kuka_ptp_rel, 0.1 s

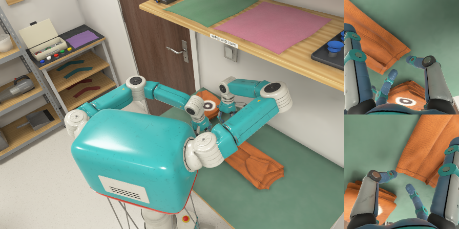R joints 94 62 -99 104 101 -67 -75, 456 -249 892, -3 3 -100, -66 75 4, 28, tips 0 -21 123, 95 0 110, 0 21 123, -96 0 108. L joints 96 -1 -79 82 -101 80 -113, 336 -163 890, 14 -10 -98, -80 58 -17, 28, tips 0 21 123, 93 0 111, 0 -21 123, -96 0 109. Torso joints 412. Base. Camera -522 -465 1895, 65 34 -68, 35 -93 -14

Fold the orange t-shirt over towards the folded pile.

R: PTP_REL {A1 -0.41, A2 -0.21, A3 -0.12, A4 -0.13, A5 -0.32, A6 0.35, A7 0.55}
R: GRIP(27.7)
L: PTP_REL {A1 -0.33, A2 -0.12, A3 -0.40, A4 -0.11, A5 -0.26, A6 -0.41, A7 -0.48}
L: GRIP(28.0)
